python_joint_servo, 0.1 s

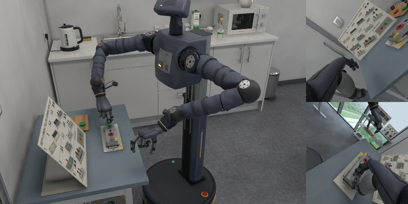R joints 74 45 -100 106 -86 41 146, 444 -84 66, 0 -1 -100, 6 100 -1, 15, tips 15 33 124, 23 62 125, 6 64 125, -10 43 56, -22 42 51. L joints 21 91 -55 133 1 -34 69, 438 329 122, 34 10 -94, -89 36 -29, 66, tips 15 -6 125, 24 -87 125, 7 -87 125, -10 -40 66, -21 -39 59. Torso joints 745. Base. Camera 873 1213 897, -43 -77 -48, -87 50 -2
right.servo_j([1.298, 0.788, -1.739, 1.846, -1.502, 0.714, 2.541])
right.gripper.move(0.015)
right.move_thumb(0.015, 0.033, 0.124)
right.move_index(0.023, 0.062, 0.125)
right.move_middle(0.006, 0.064, 0.125)
right.move_ring(-0.010, 0.043, 0.056)
right.move_little(-0.022, 0.042, 0.051)
left.servo_j([0.362, 1.581, -0.968, 2.315, 0.021, -0.597, 1.208])
left.gripper.move(0.066)
left.move_thumb(0.015, -0.006, 0.125)
left.move_index(0.024, -0.087, 0.125)
left.move_middle(0.007, -0.087, 0.125)
left.move_ring(-0.010, -0.040, 0.066)
left.move_little(-0.021, -0.039, 0.059)
torso.move(0.745)
base.move(0.000, 0.000, 0.000)

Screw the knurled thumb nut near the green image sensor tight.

right.servo_j([1.283, 0.823, -1.745, 1.928, -1.761, 0.649, 2.915])
right.gripper.move(0.000)
right.move_thumb(0.016, 0.047, 0.120)
right.move_index(0.022, 0.055, 0.123)
right.move_middle(0.006, 0.055, 0.122)
right.move_ring(-0.010, 0.044, 0.055)
right.move_little(-0.021, 0.041, 0.051)
left.servo_j([0.363, 1.579, -0.967, 2.316, 0.024, -0.599, 1.205])
left.move_index(0.024, -0.086, 0.125)
